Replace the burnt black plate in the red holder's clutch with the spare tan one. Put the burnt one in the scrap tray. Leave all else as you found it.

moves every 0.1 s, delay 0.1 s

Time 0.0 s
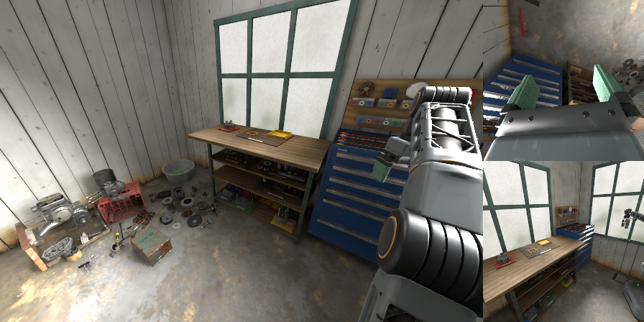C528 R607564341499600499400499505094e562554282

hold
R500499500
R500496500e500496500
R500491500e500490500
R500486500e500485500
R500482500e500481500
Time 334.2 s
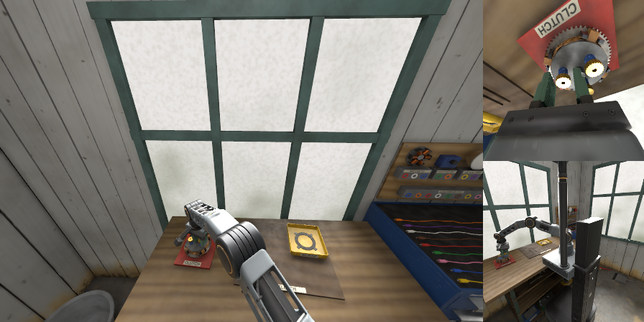C528 R451673375500600500409500541032e497592311

hold
hold
hold
R500500500500500500468
hold
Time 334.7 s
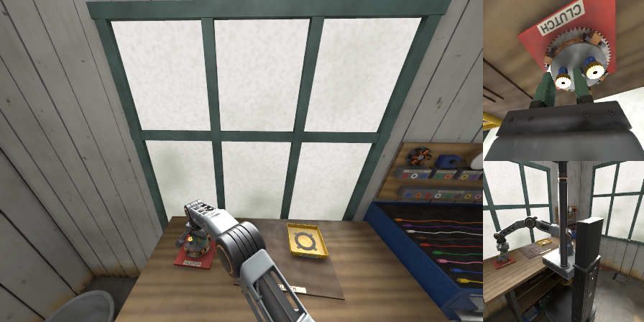C528 R451673375500600500407500537032e497593311

hold
hold
hold
hold
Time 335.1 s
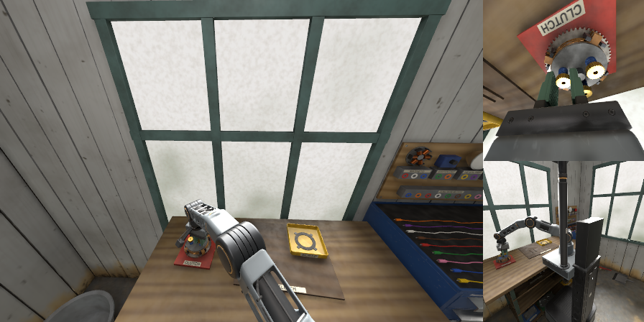C528 R451673375500600500407500536022e497593311

R500500500500507500500
R500500500500518500500
R500500500500531500500
R500500500500543500500
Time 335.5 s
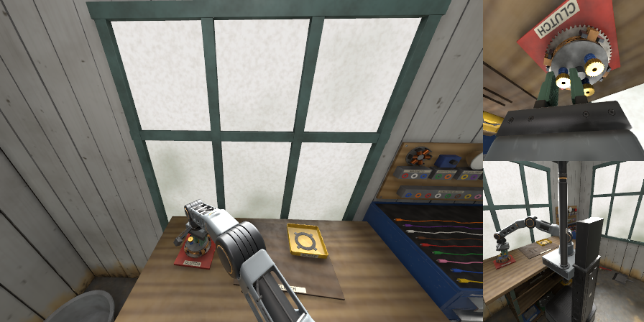C528 R451673375500600500414500552022e497593311

R500500500500551501500
R500500500500553501500
R500500500500553501500
R500500500500553501500
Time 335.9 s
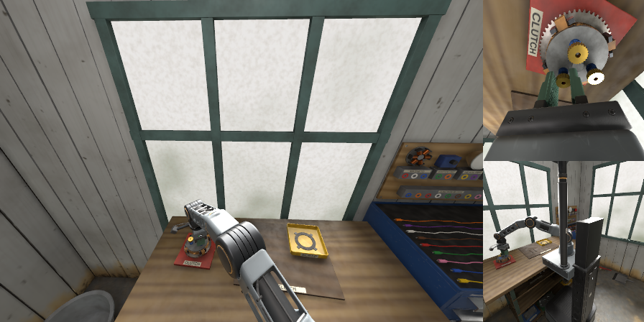C528 R451673375500600500470500595022e497593311

R500500500500553501500
R500500500500554501500
R500500500500548501500
R500500500500537500500
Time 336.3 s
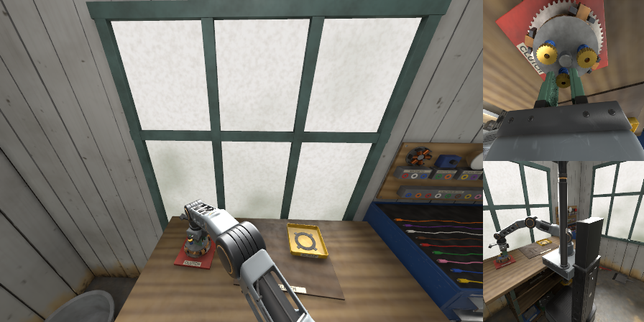C528 R451673375500600500544500590022e497592311

R500500500500524500500
hold
hold
R500499500500501500500
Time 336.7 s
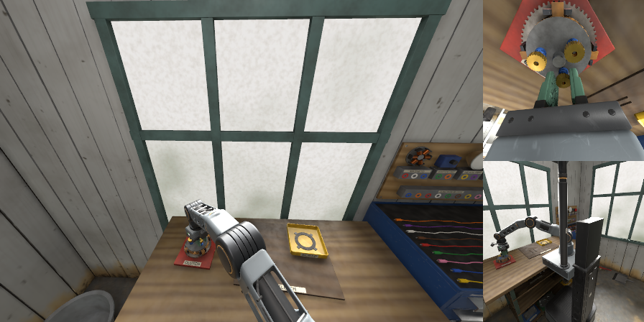C528 R451673375500600500567500574022e497592311

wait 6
R500498500500501500510
hold
hold
hold
hold
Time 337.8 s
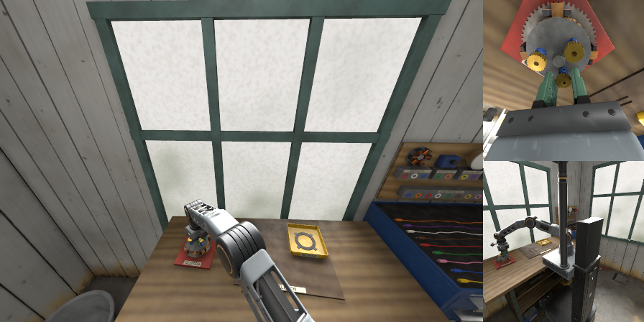C528 R451673375500600500567500574031e497592311

hold
R500501500500492500500
R500501499500479500500
R500500499500465500500
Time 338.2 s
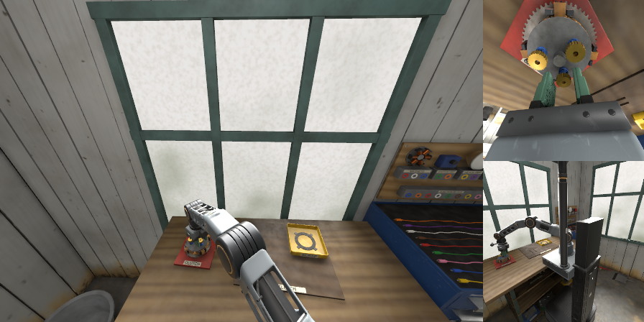C528 R451673375500600500562500579032e497592311

R500500500500453500500
R500500500500451500500
R501500500500460500500
R501500500500474500500
